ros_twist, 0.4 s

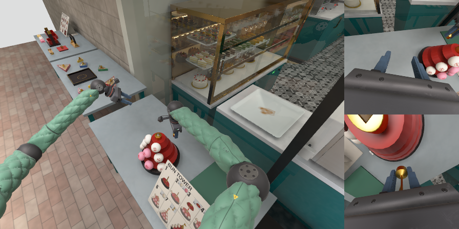R 891 92 191, 1 0 -100, 70 72 1, 29. L 914 460 287, 54 -54 -64, -71 -71 0, 56. Base. Camera 313 -254 998, 61 39 -69, 53 -85 -1

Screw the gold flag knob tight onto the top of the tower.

right_twist: {linear: {x: -0.076, y: 0.055, z: 0.093}, angular: {x: 0.00, y: 0.02, z: 0.69}}
right_gripper: {position: 0.000}
left_twist: {linear: {x: 0.000, y: 0.000, z: 0.000}, angular: {x: 0.00, y: 0.00, z: 0.00}}
left_gripper: {position: 0.056}
cmd_vel: {linear: {x: 0.000, y: 0.000}, angular: {z: 0.000}}
